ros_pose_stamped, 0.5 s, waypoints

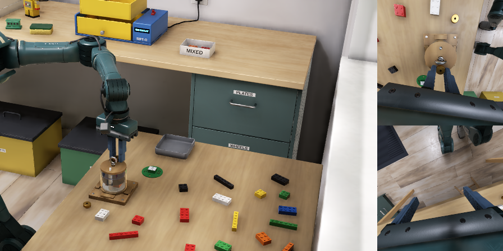R 341 -239 165, 0 0 -100, 0 100 0, 110. L 528 187 107, 0 0 -100, -100 5 0, 20. Base. Camera 1274 -1007 946, -36 81 -46, 90 43 5
right_pose: {position: {x: 0.3413, y: -0.2390, z: 0.1652}, orientation: {x: 0.000, y: 1.000, z: 0.000, w: 0.000}}
right_gripper: {position: 0.1100}
left_pose: {position: {x: 0.5278, y: 0.1868, z: 0.1070}, orientation: {x: -0.691, y: 0.723, z: 0.000, w: 0.001}}
left_gripper: {position: 0.0204}
base: {forward: 0.0000, left: 0.0000, turn_left: 0.000}

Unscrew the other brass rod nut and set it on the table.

right_pose: {position: {x: 0.3413, y: -0.2389, z: 0.1653}, orientation: {x: 0.000, y: 1.000, z: 0.000, w: 0.000}}
left_pose: {position: {x: 0.5234, y: 0.1848, z: 0.1072}, orientation: {x: -0.964, y: 0.266, z: 0.000, w: 0.002}}
left_gripper: {position: 0.0000}
base: {forward: -0.0001, left: 0.0001, turn_left: 0.000}
